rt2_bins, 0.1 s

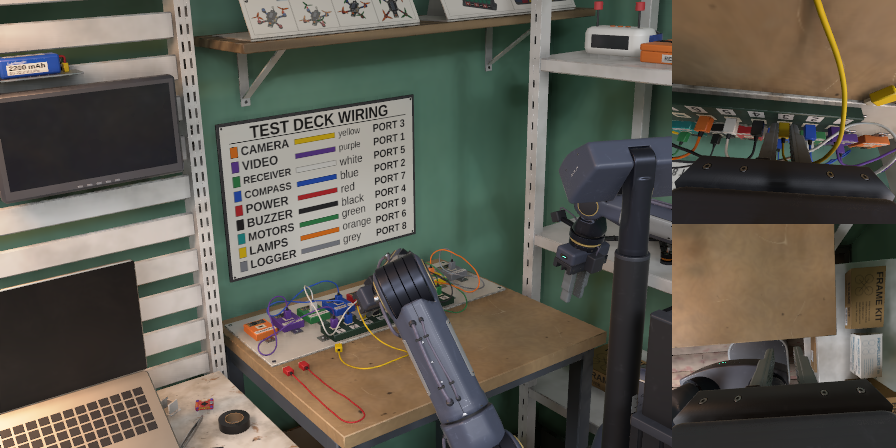R 287 -235 130, 21 0 -98, 0 -100 0, 27. L 636 66 43, 70 0 -71, 0 100 0, 15. Base. Camera -767 988 821, 81 -49 -32, -53 -84 -5

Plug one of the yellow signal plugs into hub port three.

0 128 128 128 128 128 128 192 128 128 128 128 128 128 195 128 128 128
